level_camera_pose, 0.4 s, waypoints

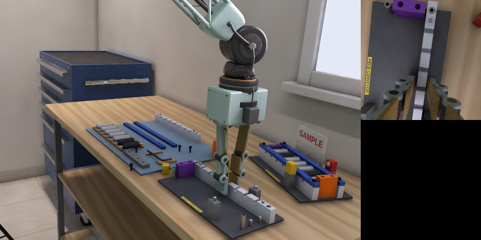R 142 387 815, 0 100 0, 84 0 54, 26. Base. Camera 429, 2 27 96, 100 -6 0
R536597454500600500584500554026 B500500500

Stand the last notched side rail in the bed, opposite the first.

R535591454500600500584500554026
